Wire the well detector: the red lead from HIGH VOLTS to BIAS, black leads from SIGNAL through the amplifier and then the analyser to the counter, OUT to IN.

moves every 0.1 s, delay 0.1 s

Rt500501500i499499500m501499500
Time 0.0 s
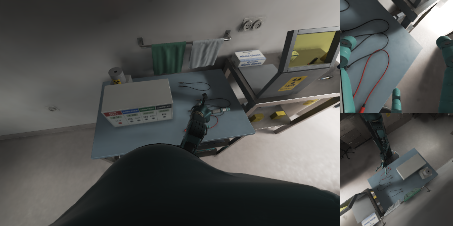C559 R559650339571557542551500414148t500416653i572542653m428542653e501648247

Rt500505500i493496501m507496501
Rt500524506i478488506m522488506
Rt500532507i478488505m522488505
Rt500532505i478488503m522488503
Rt500536499i478487501m522487501
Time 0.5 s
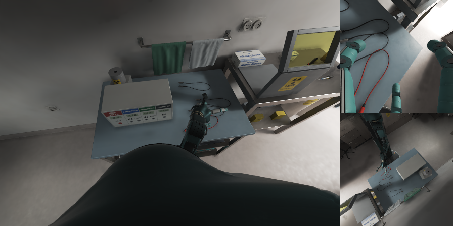C559 R559650339571557542551500414104t500442659i553531658m447531658e501648247

Rt500538492i478488499m522488499
Rt500538487i479488497m521488497
Rt500535481i485492496m515492496
Rt500531477i490494496m510494496
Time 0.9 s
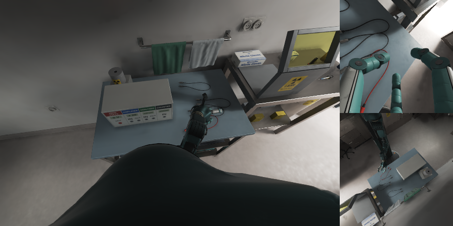C559 R559650339571557542551500414034t500489650i528516656m472516656e501648247

Rt500526476
Rt500521478i497498498m503498498
Rt500517481
Rt500508489
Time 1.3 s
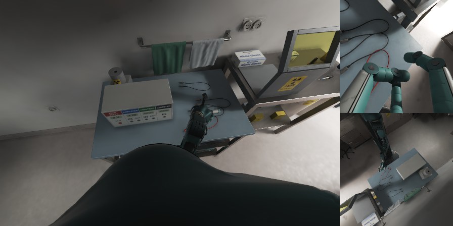C559 R559650339571557542551500414031t500523621i521512653m479512653e501648247

Rt500504490
hold
Rt500500494
Rt500500495
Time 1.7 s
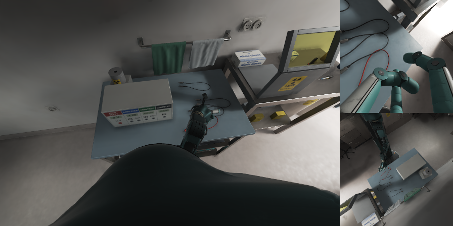C559 R559650339571557542551500414034t500529608i520512652m480512652e501648247

Rt500500495
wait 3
Rt500500501
hold
Rt500500502
hold
Rt500500502
R503500502498498496500
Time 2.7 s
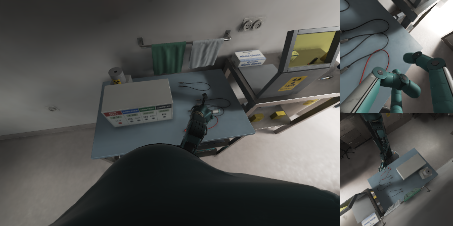C559 R559650339571557542551500414034t500529605i520512652m480512652e501648247

R507501505494495490500
R509501508491492487500
R509501509491491487500
R509501509491491487500
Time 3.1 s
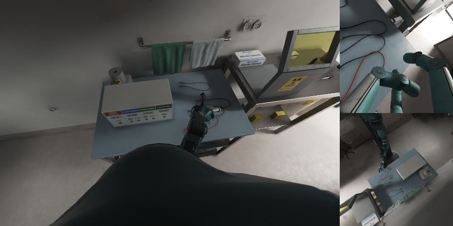C559 R563651342575549544558482421034t500529606i520512652m480512652e503648249

R508501509491491486500
R507501510491491486500
R506501511492491487500
R505501511492490488500
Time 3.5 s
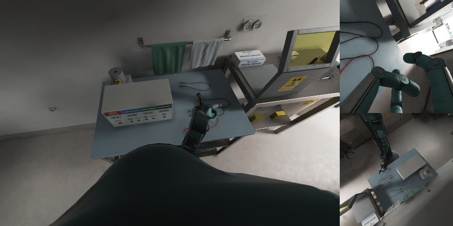C559 R566651346578540548562462431034t500529606i520512652m480512652e504647252

R505501511491490488500
R504502511491490487500
R503502512492489488500
R501502512492489488500
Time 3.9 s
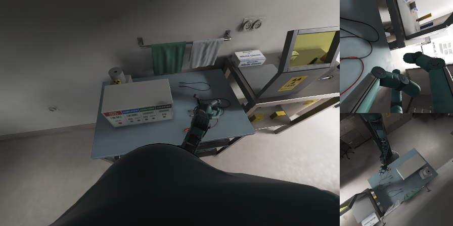C559 R568651351577531556562442447034t500529606i520512652m480512652e506647255

R501503512491489488500
R500504512491488489500
R500503512492488489500
R499504512492488489500
